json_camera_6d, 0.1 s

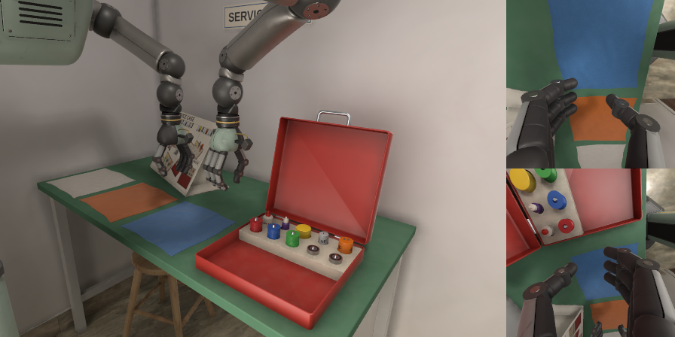R -68 31 852, -2 95 31, -74 19 -64, 40, tips 0 -30 145, 23 28 146, 0 28 146, -23 28 146. L -252 3 997, -3 95 31, -72 19 -67, 44, tips 0 33 145, 23 -28 147, 0 -29 146, -23 -28 147. Base. Camera 481, 2 -95 -31
{"right": {"position": [-0.068, 0.031, 0.852], "rotation": [0.672, 0.242, -0.700, -0.741, 0.193, -0.644], "gripper": 0.040, "thumb": [0.000, -0.030, 0.145], "index": [0.023, 0.028, 0.146], "middle": [0.000, 0.028, 0.146], "ring": [-0.023, 0.028, 0.146]}, "left": {"position": [-0.252, 0.003, 0.997], "rotation": [0.696, 0.243, -0.675, -0.717, 0.194, -0.670], "gripper": 0.044, "thumb": [0.000, 0.033, 0.145], "index": [0.023, -0.028, 0.147], "middle": [0.000, -0.029, 0.146], "ring": [-0.023, -0.028, 0.147]}, "base": [0.000, 0.000, 0.000]}

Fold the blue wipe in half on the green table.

{"right": {"position": [-0.086, 0.041, 0.893], "rotation": [0.739, 0.224, -0.635, -0.673, 0.223, -0.705], "gripper": 0.040, "thumb": [0.000, -0.030, 0.145], "index": [0.023, 0.028, 0.147], "middle": [0.000, 0.028, 0.147], "ring": [-0.023, 0.027, 0.146]}, "left": {"position": [-0.261, 0.012, 1.034], "rotation": [0.773, 0.220, -0.595, -0.634, 0.227, -0.740], "gripper": 0.042, "thumb": [0.000, 0.030, 0.145], "index": [0.023, -0.028, 0.147], "middle": [0.000, -0.028, 0.147], "ring": [-0.023, -0.028, 0.147]}, "base": [0.000, 0.000, 0.000]}
